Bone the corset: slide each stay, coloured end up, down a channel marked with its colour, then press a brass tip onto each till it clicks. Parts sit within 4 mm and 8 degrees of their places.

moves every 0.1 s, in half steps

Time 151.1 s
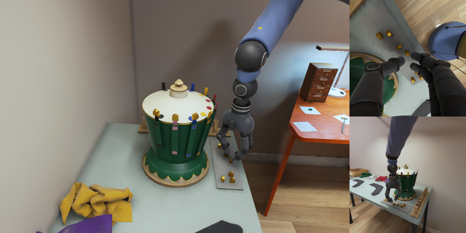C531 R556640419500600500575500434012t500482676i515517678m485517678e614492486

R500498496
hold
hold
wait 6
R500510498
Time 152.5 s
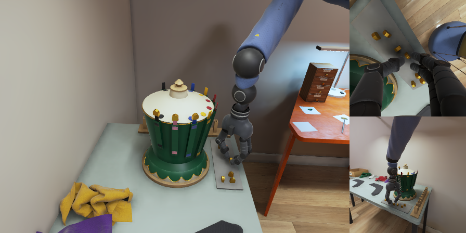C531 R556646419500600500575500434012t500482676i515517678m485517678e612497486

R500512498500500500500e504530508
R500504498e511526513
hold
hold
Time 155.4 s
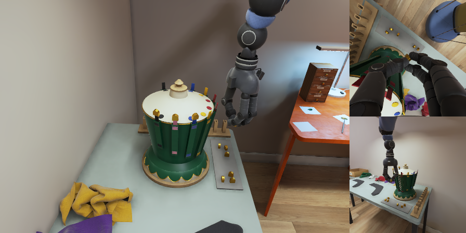C531 R549597410499600499544500410000t500492674i515512678m485500674e620467480

R448386463500538498500e490446465
R440392465500538498500e482452461
R434406467498534500500e476460459
R431430473498528500500e472472463
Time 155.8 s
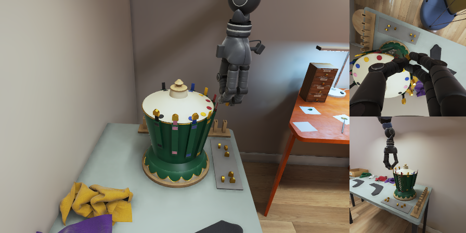C531 R537575403499600499519499402000t500492674i515512678m485500674e617456471

R433456477500520500500
R437488483500512500500
R447512487500508502500
R466524492
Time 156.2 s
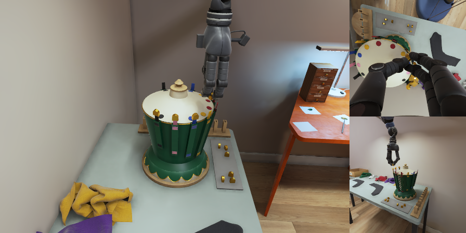C531 R524571400499600499508499400000t500492674i515512678m485500674e608456465

R486522497
R498512498
Rt500529482i500465480
hold
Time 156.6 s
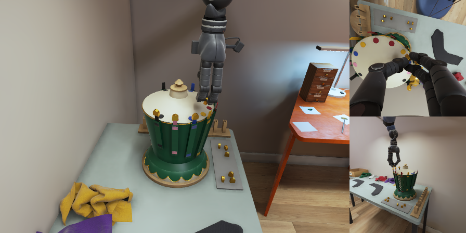C531 R522574400498600499508499400000t500492674i515512678m485500674e606458465

hold
hold
hold
hold
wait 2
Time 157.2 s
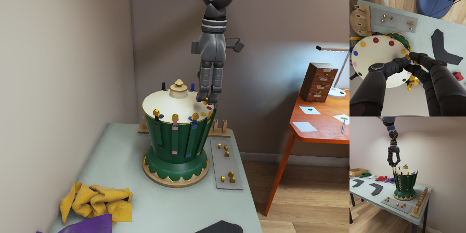C531 R522574400498600499508499400000t500492674i515511678m485500674e606458465

R510506494
R518512495500500498500
R520518495
R516520497
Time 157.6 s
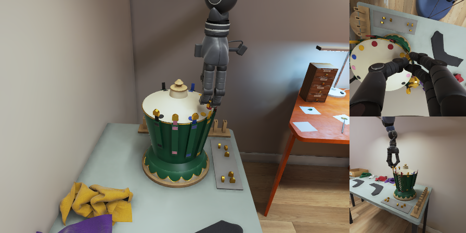C531 R525577399499600499508499400000t500492674i515511678m485500674e607459466

R508518496498502500500
R502514498
R500510498500500500500
R500508498
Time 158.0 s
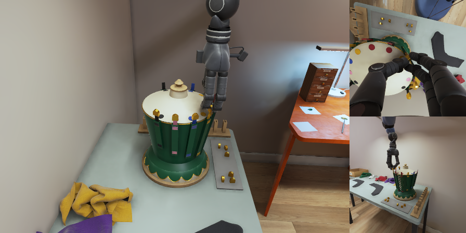C531 R526580399499600498507498400000t500492674i515511678m485500674e606462468

R500508496t500529483i500464479e496502498
R498510498
hold
hold
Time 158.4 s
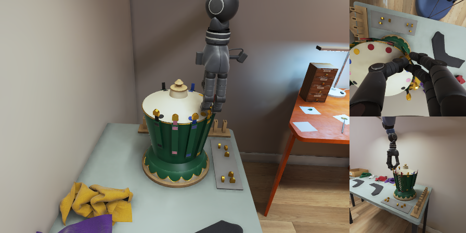C531 R526581399499600498507498400000t500492674i515511678m485500674e606462467

hold
R500510498
R500514500
R500518500
R500518500
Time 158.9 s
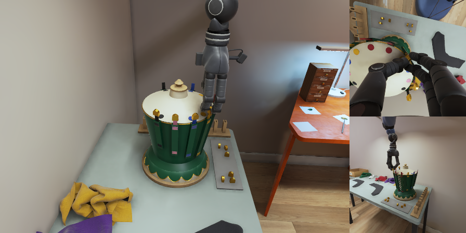C531 R526582400499600498507498400000t500493674i515511678m485500674e606462467

Rt500532479i500468483
R498510498
hold
Rt500530480
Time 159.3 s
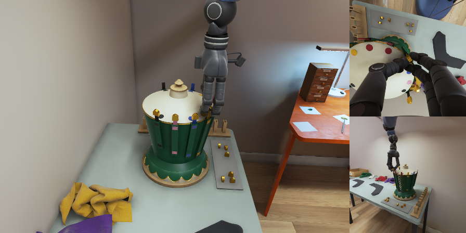C531 R525584400499600498507498400000t500494674i515512679m485500674e605463467

hold
hold
hold
hold
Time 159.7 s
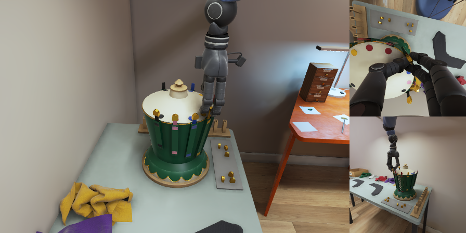C531 R525584400499600498507498400000t500494673i515512679m485500674e605463467

hold
hold
hold
Rt500529482i500466481
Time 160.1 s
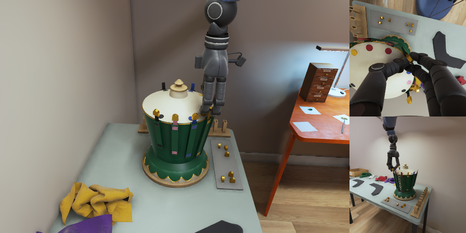C531 R525584400499600498507498400000t500494673i515512679m485500674e605463467

hold
hold
hold
hold
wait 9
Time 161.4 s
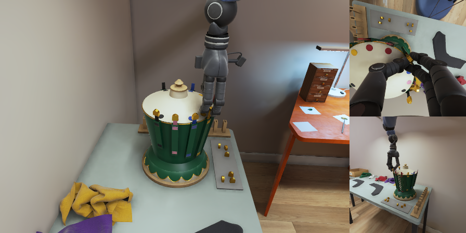C531 R525584400499600498507498400000t500494673i515512679m485500674e605463467

hold
Rt500528483i500465480
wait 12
Rt500527484i500464479
hold
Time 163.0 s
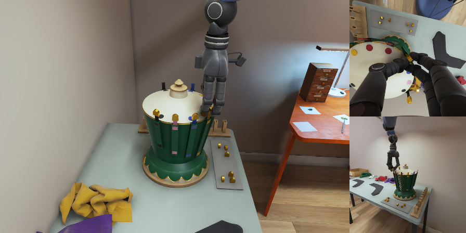C531 R525584400499600498507498400000t500494673i515512679m485499673e605463467

hold
hold
hold
hold
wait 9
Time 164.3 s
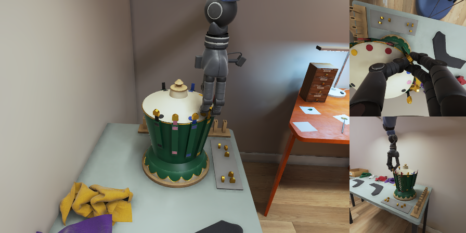C531 R525584400499600498507498400000t500494673i515512679m485499673e605463467

hold
Ri500463478
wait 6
Rt500526485
hold
hold
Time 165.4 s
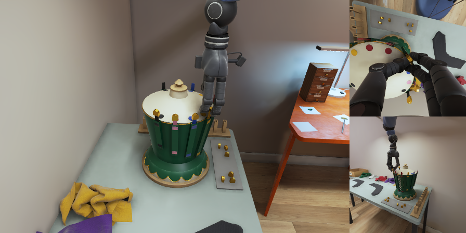C531 R525584400499600498507498400000t500494673i515512679m485499673e605463467

hold
hold
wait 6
Ri500463477
hold
